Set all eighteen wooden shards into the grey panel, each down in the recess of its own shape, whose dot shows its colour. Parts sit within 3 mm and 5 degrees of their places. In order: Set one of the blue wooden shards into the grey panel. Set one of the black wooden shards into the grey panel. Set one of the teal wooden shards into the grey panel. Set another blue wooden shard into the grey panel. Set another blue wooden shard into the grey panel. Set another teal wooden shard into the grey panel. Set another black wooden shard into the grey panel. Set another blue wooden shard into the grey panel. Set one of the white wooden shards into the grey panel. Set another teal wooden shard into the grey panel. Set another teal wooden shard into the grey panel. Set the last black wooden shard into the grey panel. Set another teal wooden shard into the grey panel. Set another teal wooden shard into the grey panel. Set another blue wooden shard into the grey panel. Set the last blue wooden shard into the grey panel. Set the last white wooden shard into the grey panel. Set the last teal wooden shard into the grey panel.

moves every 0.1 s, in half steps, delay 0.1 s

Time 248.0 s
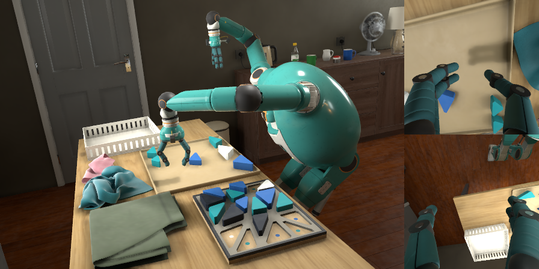C520 R512576723500600500516500401126t500425646i512574647m488574647e566553760 L457640561501600500400501492046t500532646i512469647m488469647e523577526

L425500606500486502500e431512609
L426504604500486502500
L435506591500488502500
L450508574500490502500
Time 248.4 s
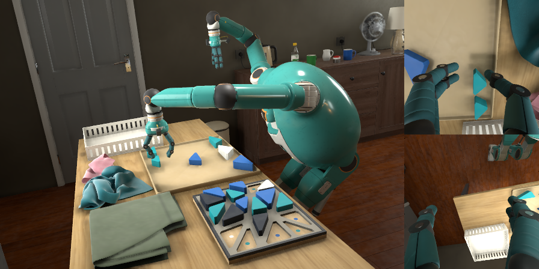C520 R512576723500600500516500401126t500425646i512574647m488574647e566553760 L441641583501600500402501482046t500532646i512469647m488469647e509580552

L468510547
L485510522
L493506506
hold
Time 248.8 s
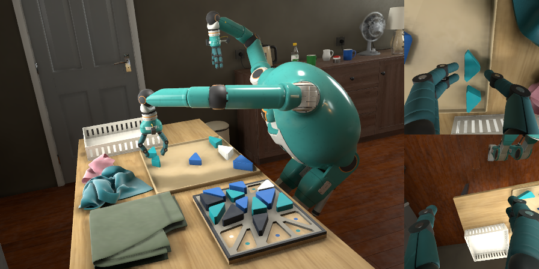C520 R512576723500600500516500401126t500425646i512574647m488574647e566553760 L436642590500600500402500480046t500532646i512469647m488469647e506583563

L500502500500498500500
L500502500
hold
hold
hold
